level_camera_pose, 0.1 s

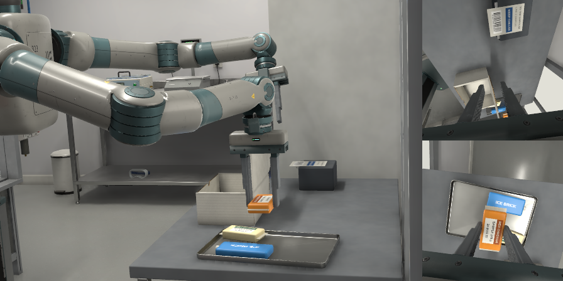R 97 399 1463, 2 100 0, -95 2 30, 51. L 168 279 1966, 1 87 -49, 95 -16 -26, 40. Base. Camera 1366, -1 17 99, 100 6 0
R524600616502600500405502530051 L542570742501587451595484474040 B500500500

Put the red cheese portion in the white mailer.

R510596620501600500415501552046
